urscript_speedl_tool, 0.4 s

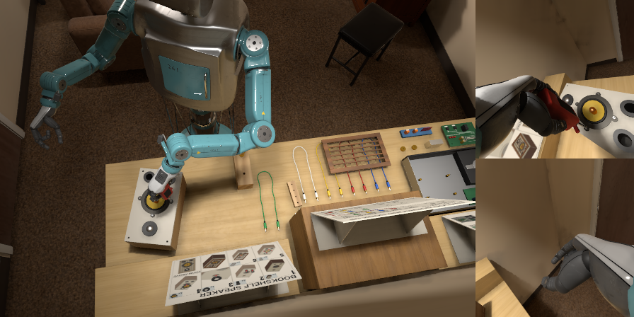R -643 1110 509, 36 64 -68, -88 0 -48, 20, tips 15 22 124, 16 71 125, 6 43 74. L -222 1094 333, -2 100 1, 59 1 81, 36, tips 11 -21 124, 25 -71 125, 7 -72 125. Base. Camera 2238, 4 92 38, 100 -4 0

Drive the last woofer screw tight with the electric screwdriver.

speedl(in_tool([0.000, 0.000, 0.000, 0.00, 0.00, 0.00]), a=5) # right
rq_move(202) # right
set_thumb([0.000, 0.000, 0.000]) # right
set_index([0.000, 0.000, 0.000]) # right
set_middle([0.000, 0.000, 0.000]) # right
speedl(in_tool([0.000, 0.000, 0.000, 0.00, 0.00, 0.00]), a=5) # left
rq_move(199) # left
set_thumb([0.000, 0.000, 0.000]) # left
set_index([0.000, 0.000, 0.000]) # left
set_middle([0.000, -0.002, 0.001]) # left
set_base([0.000, 0.000, 0.000])
